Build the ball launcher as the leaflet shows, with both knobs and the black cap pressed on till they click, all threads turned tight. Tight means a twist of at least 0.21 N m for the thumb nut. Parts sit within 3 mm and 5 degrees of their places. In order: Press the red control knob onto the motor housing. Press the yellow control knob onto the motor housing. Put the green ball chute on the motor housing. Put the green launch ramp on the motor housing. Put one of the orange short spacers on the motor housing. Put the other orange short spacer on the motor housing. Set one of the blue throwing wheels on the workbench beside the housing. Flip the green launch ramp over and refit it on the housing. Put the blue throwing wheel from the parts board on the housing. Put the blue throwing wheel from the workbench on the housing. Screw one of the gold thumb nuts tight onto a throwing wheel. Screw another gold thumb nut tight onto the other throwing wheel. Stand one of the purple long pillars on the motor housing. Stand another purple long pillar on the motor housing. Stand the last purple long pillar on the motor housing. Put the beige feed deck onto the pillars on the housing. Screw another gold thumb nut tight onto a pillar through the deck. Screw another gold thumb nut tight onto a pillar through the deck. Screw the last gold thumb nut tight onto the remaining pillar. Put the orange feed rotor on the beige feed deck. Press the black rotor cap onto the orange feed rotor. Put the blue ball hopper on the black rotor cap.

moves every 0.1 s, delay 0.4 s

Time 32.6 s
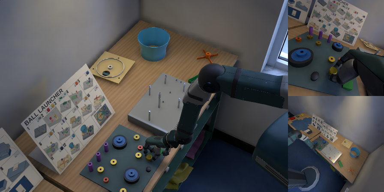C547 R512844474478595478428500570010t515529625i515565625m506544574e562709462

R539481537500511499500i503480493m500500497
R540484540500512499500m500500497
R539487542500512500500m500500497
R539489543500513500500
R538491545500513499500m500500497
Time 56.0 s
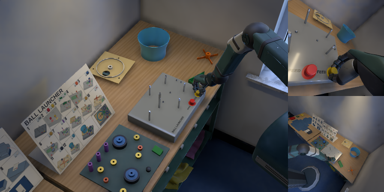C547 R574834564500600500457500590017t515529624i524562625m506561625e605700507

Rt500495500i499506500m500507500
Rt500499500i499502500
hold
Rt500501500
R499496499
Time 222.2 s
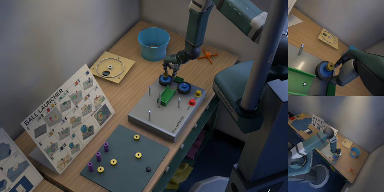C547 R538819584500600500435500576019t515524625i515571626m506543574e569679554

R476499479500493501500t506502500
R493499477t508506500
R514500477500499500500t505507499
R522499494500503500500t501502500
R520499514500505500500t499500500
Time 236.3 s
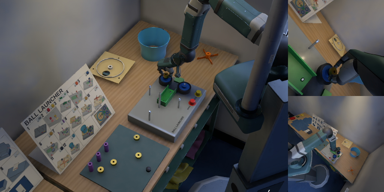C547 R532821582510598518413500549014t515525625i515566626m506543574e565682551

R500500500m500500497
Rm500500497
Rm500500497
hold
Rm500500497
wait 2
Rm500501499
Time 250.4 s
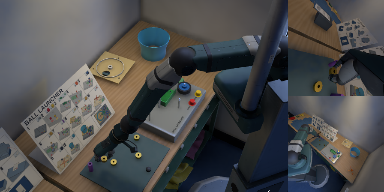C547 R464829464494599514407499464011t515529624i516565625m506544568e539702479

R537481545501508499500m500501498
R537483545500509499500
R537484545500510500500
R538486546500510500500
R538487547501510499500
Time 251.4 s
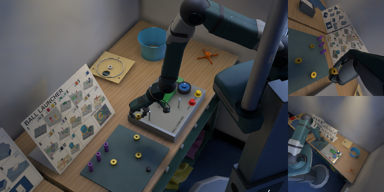C547 R501808505498599515400499492011t515529624i516565625m507545563e546669502

R538495548500515499500
R539497548501515500500
R539498548501515500500
R539500548501516500500
R539503548500517499500
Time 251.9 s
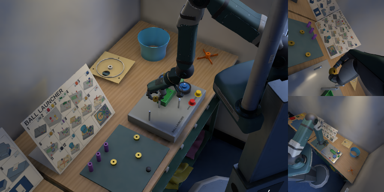C547 R520803528502599515401499515011t515529624i516565625m507545563e553663518

R540507547500517499500
R539511546501516499500
R535517539501514500500
R529522531501511500500t503512497
R519523520501507500500
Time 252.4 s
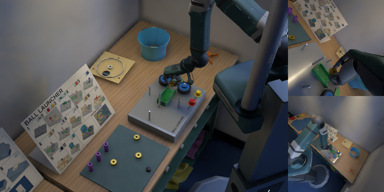C547 R539803550506599514409499541011t515529624i516565625m507545563e563662535

R512522511500504499500
R505517505
R503511502
R501505501
hold
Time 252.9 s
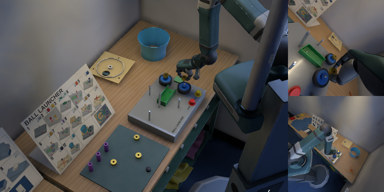C547 R554811567509599513420499560011t516529624i516565625m507545563e571671551

R500501500
hold
R500500500
hold
hold
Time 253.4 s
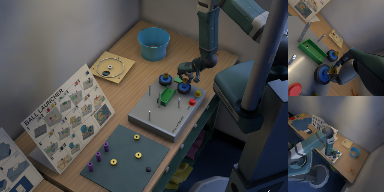C547 R556817568510599512421500561011t516529624i516565625m507545563e571676554

R500500500502499500500
R500501500503498500500
R499503499503497500500
R499504499502498500500
R500504500
R500504500
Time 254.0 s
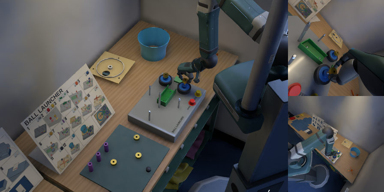C547 R556817569509599514420499560011t516529624i516565625m507545563e571676554

R500505500
R500505500
R500503500
hold
Rt500512497i501488497
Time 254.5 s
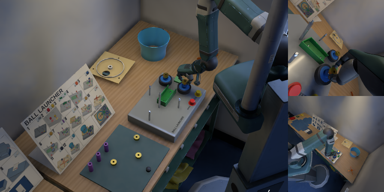C547 R556819568509598516419498558011t516529624i516565625m507545563e570679554

hold
R500501500t500509498i501491498
Rt500503499i500497499
R500501500t501499500i501501500
R500501500497505502500t501497500i501503500
R501501501493511504500t501496500i501504500
R501500502491514506500
R501499502492514506500t500497500m500500502
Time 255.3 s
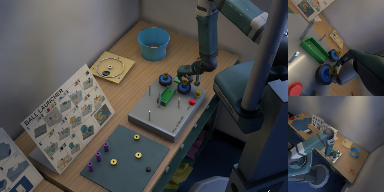C547 R556820568509598516419498558012t516528624i516566625m507545563e569680554

R501499501493512505500t499498500i499501500m500499506
R501500501495509504500i499501500
Rm500500506
Ri499501500m500500506
hold
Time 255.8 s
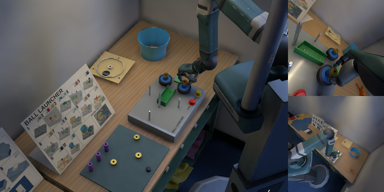C547 R556820568503600504432499573019t516524624i517570625m507545564e571680555

hold
Rt499505500i500496500
hold
Ri500495500
Rt500504500i500495500
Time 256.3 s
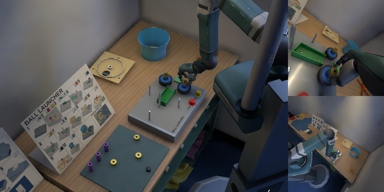C547 R556820568500600500436500577020t516523624i515571625m507544573e571680556

Rt500504500i500495500
Rt501500500i500499500
Rt501505498i501495498
Rt501510497i502490497m500500497
Rt501512496i502487496
Rt501511497m500500497
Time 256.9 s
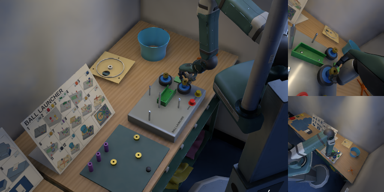C547 R556820568500600500436500577011t515528624i515565625m507544574e571680556

Rt501511497m500500497
Rm500500497
Rm500500497
hold
Rm500500497
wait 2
Rm500501498
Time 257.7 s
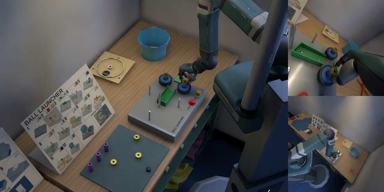C547 R556820568500600500436500577010t515529624i516565625m507544567e571680556

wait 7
R500499500
hold
hold
Rt501507498i501493498m500500501
Rt500496500i500504500m500500502
Rt498495500i502505500m500500503
Rt493497500i507503500m500500503
Rt487502500i512498500
Rt485507500i513493500m500500502
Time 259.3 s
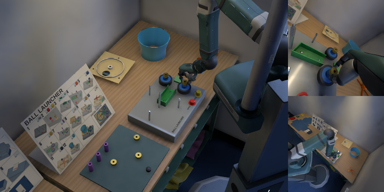C547 R556820568500600500436500577011t515528624i516565625m507545564e571680556

Rt490509500i509492500
Rt499510500i502491499m500500502
Rt507512499i495488497
Rt511513498i492486496
Rt512508499i494491497
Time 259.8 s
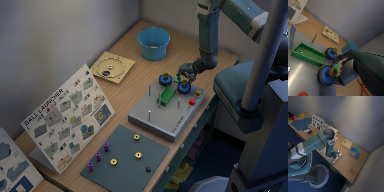C547 R556820568500600500436500577011t501529624i529564625m507545568e571680556

Rm500500501
R500500500
Rt511509499i496491497
hold
Rt511510498i496491496
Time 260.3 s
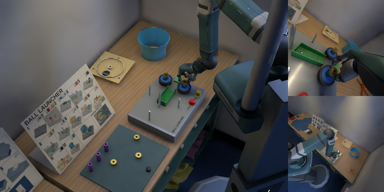C547 R556820568500600500436500577002t502534624i528558625m507545570e571680556

Ri495491496
Rt511510498
hold
Rt507512497i498490496
Rt502505499i501496499
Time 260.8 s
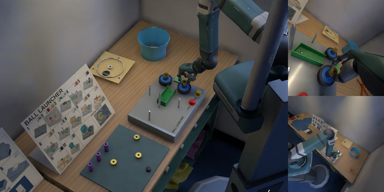C547 R556820568500600500436500577004t503533624i527559625m507545570e571679556

Rt497498500i503503500
Rt497497500i502504500
Rt501495500i498506500
Rt507494500i493506500
Rt512495500i490505500
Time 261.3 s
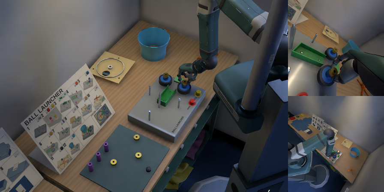C547 R556820568500600500436500577006t503532624i527561625m507545570e571680556

Rt501500500i499500500
Rt500501500i499500500m500500501
Rt504499500i496501500m500499504
Rt507498500
hold
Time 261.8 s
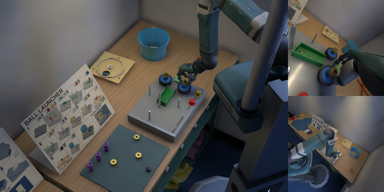C547 R556820568500600500436500577016t510525624i520569625m507545570e571680556

Ri497500500
R499500500
R495499500i499500500
R489497500499499501500
R481498499500497500500
R480499495500495500500
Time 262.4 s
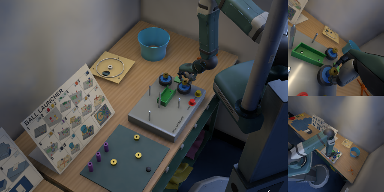C547 R556820568500600500436500577017t515524624i516569625m507544574e571680556

R497499484
R517498477
R523499493500503500500
R520500513500507500500
R522501519500509500500
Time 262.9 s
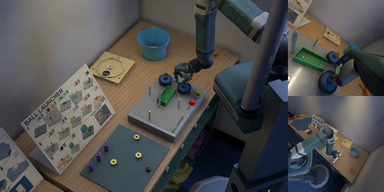C547 R549819568500600500433500574018t515523624i515569625m507544574e568679553

R526501517500509500500
R512501523500506500500i499494499
R491501527500502500500i500495500
R480501510500497499500i500499500
R479500488500493499500
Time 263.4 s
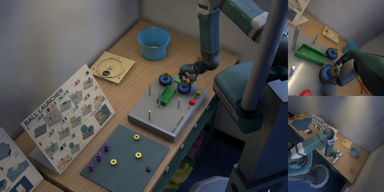C547 R557819567499600500438500578020t515524624i515574626m507544574e572679556

R476499479500491500500
R474499480500492501500t506502500
R491499477500495501500t508506500
R513500476t505506500
R523500493500503500500t501501500
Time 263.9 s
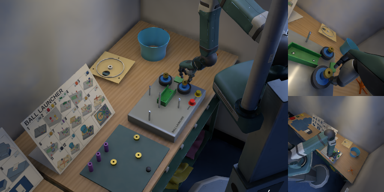C547 R555820572500600500438500579019t509522624i515569625m507544574e573679556

R521499513500507500500t499500500
R522500518500509500500
R525501517499509500500
R511501523i500494499
R491501527
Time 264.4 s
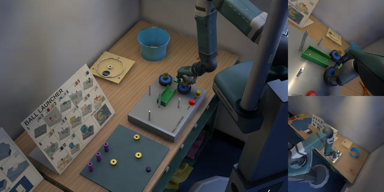C547 R555819563500600500433500575017t517525624i515569625m507544574e569679553

R481501509500497500500i500499500
R479500488500493500500
R475499479501491500500
R474499480501491500500t506502500
R491500477500494500500t508507500
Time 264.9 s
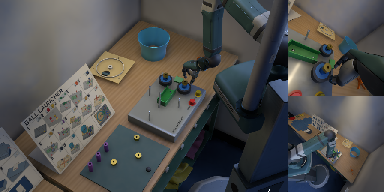C547 R559819574499600500442500581017t515524624i515569625m507544574e575679558

R513500476500499500500
R523499493500504500500t500501500
R521499513500507500500
R522500519500509500500
R525501517500509500500
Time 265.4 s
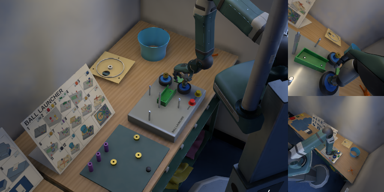C547 R550820566500600500432500573018t515523624i515569625m507544574e568679552

R511501523500506500500i499494499
R491501527500502500500
R480501509500497499500i500499500
R479500487500493499500
R476499479500491500500
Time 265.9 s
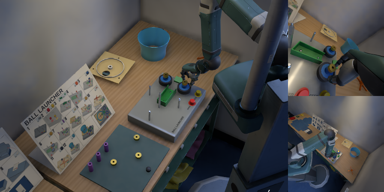C547 R560819569499600500440500580019t516524624i515573626m507544574e574679558

R475499481500492501500t506502500
R491500477500495501500t507506500
R512500476500498500500t504506499
R522499493500503500500t501502500
R521499512500507500500t499500500
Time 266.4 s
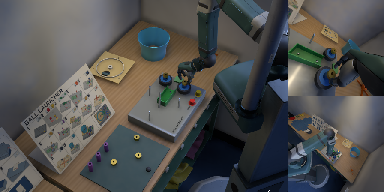C547 R553820570500600500436500577023t510519625i515569625m507544574e571679555

R523500519500509500500
R525501517500509499500
R511502523500506500500i500494499
R491501527500502500500
R480501510500497499500i500499500
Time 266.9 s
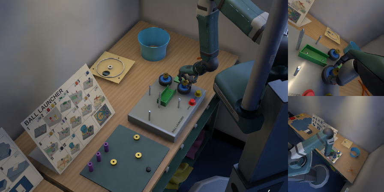C547 R556819565499600500435499576018t516525624i516573626m507544574e570679554

R479500487500493499500
R476499479500491500500
R474499480500492501500
R491499477500495501500t508506500
R513500476
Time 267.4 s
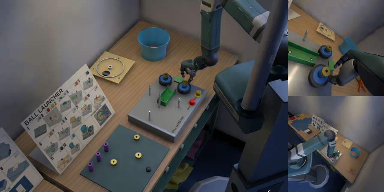C547 R557820574500600500441500580017t515524624i515569625m507544574e574679558

R522499493500503500500t501501500
R521500513500507500500t499500500
R523500519500509500500
R525501517500509500500
R511501523500506500500
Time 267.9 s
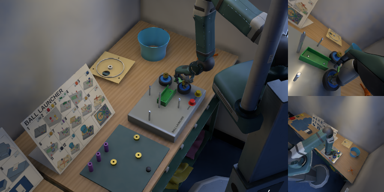C547 R552820563500600500432500574017t516524625i515569625m507544574e568679552

R491501527500502500500i500496499
R480501510500497499500i500499500
R479501487500493499500
R475500479500491500500
R474499480500492501500
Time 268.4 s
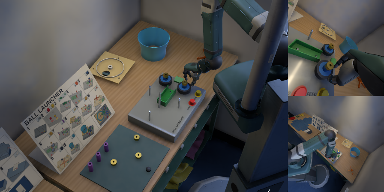C547 R561820571499600500442499581018t516524625i515570626m507544574e575680559

R491499477500495501500t507506500
R513499476500498500500t504506499
R523499493500503500500t501502500
R521500513500507500500t499500500
R523501519500509500500
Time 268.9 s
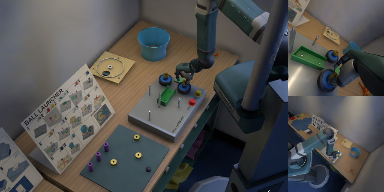C547 R550820568500600500434500575022t513520625i515569626m507544574e569679553

R525501517500509500500i499497499
R511501523500506500500i499494499
R491501527500502500500i500495499
R480501509500497499500i500499500
R479500487500493499500
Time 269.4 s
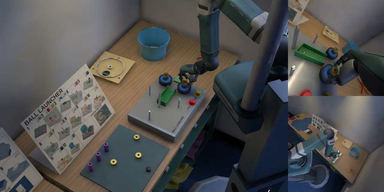C547 R558820567499600500438499578020t516525625i516574626m507544574e572680556

R476499479500491500500i500501500
R472499484500492501500t506502500
R478500492500495501500t507506499
R489500498500498500500t505507499
Rt501502500
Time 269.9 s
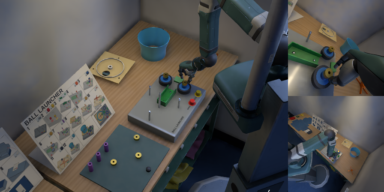C547 R555820572500600500438500579019t509522624i515569625m507544574e572679557

Rt499500500
R500500499
hold
R499501500
hold
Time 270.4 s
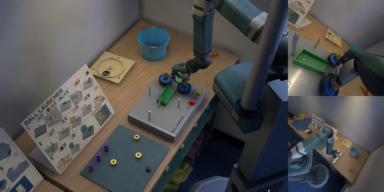C547 R547820568500600500432500574016t517525624i515570625m507544574e567679552

hold
hold
R511500490
R521500484500501500500
R524500493500504500500
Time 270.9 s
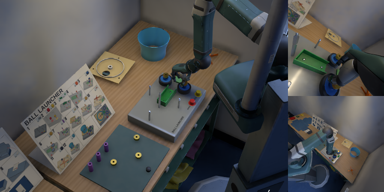C547 R547820568500600500432500574017t515524624i515570625m507544574e567679552

R522500509500506500500
R525500513500508500500
R527500512500508500500
R514501515i500494499
R494501520
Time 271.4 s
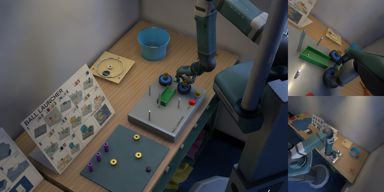C547 R554820564500600500434500575017t515524624i515570625m507544574e568680553

R481501509500497500500i500498500
R477500493500494500500i500500501
R474500486500492500500
R472499487500492500500
R488499485500495500500t503505500
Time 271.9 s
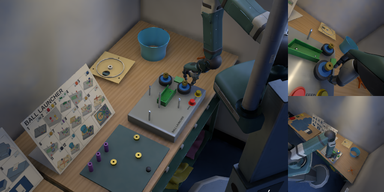C547 R560820572499600500441500581017t515524624i515569625m507544574e574680558

R509499483
R521499493500503500500
R522499507500506500500t500499500
R524500512500508500500t500499500
R526501511500508500500i500498499
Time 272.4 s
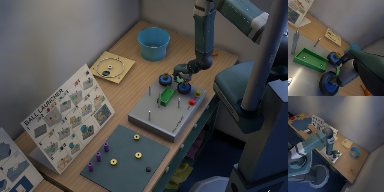C547 R549820567500600500433500574018t515523624i515569626m507544574e568680553

R514502515500506500500
R496501520500502500500i500494498
R482500509500497500500i500498500
R477500492500493499500i499500500
R473500485500492500500
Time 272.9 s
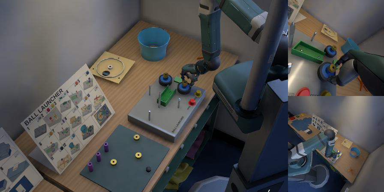C547 R560820568499600500440500580020t515524624i515574626m507544574e573680558

R472499487500492500500
R489499485t503505499
R510500483
R521500493500503501500t500501500
R522499507500506501500
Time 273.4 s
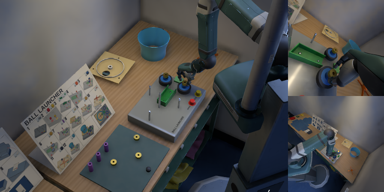C547 R553821569500600500436500577022t513520625i515569625m507544574e570680555

R524500512500508500500
R526501511500508500500i500498500
R514501516i501494500
R495501520i501494499
R482500509500497500500i500498500
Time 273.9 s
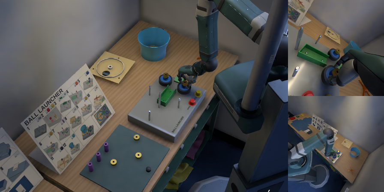C547 R556820566499600500436499576018t515524624i515571625m507544574e570680555

R478500492500494499500
R473500486500492500500i500501500
R472499487500492500500
R488499485t504505500
R509499483t502505499
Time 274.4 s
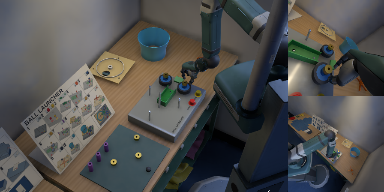C547 R558821572499600500440500580017t515524624i515568625m507544574e574680558

R521500493500503500500t501501500
R522500507500506500500
R525500512500508500500
R526501511500508500500
R514501515500506500500i499495500
